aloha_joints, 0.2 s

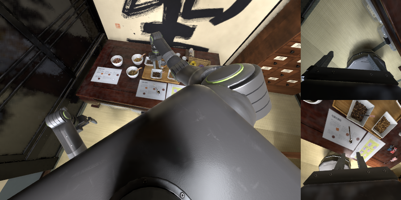R joints 38 28 55 25 -107 4, 563 -412 298, -20 3 -98, -17 -98 0, 34. L joints 8 2 106 2 -114 3, 425 234 267, 0 0 -100, 0 -100 0, 110. Torso joints 557. Camera 106 -36 911, 35 -24 -90, -56 -83 0
[0.137, 0.036, 1.854, 0.041, -1.985, 0.045, 1.00, 0.659, 0.484, 0.956, 0.444, -1.864, 0.062, 0.31, 0.557]

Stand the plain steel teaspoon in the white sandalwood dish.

[0.137, 0.036, 1.856, 0.041, -1.987, 0.045, 1.00, 0.659, 0.484, 0.956, 0.443, -1.864, 0.061, 0.31, 0.531]
